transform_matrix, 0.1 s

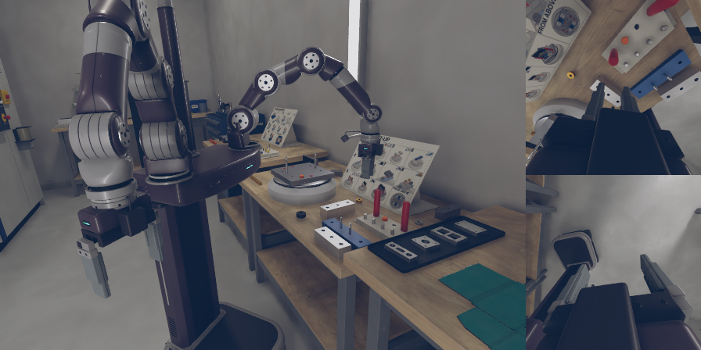R 270 -479 254, 0 0 -100, 0 -100 0, 94. L 480 360 189, -2 1 -100, -9 -100 -1, 32. Base. Camera 685 -720 537, -50 81 -30, 86 50 -6
right matrix: 1.000 0.000 -0.002 0.270 0.000 -1.000 0.001 -0.479 -0.002 -0.001 -1.000 0.254; gripper: 0.094
left matrix: 0.996 -0.088 -0.017 0.480 -0.088 -0.996 0.012 0.360 -0.018 -0.010 -1.000 0.189; gripper: 0.032
base: 0.000 0.000 0.000

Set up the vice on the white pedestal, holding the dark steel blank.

right matrix: 1.000 0.000 -0.001 0.269 0.000 -1.000 0.001 -0.479 -0.001 -0.001 -1.000 0.255
left matrix: 0.956 -0.293 -0.007 0.528 -0.293 -0.956 0.007 0.345 -0.008 -0.005 -1.000 0.184
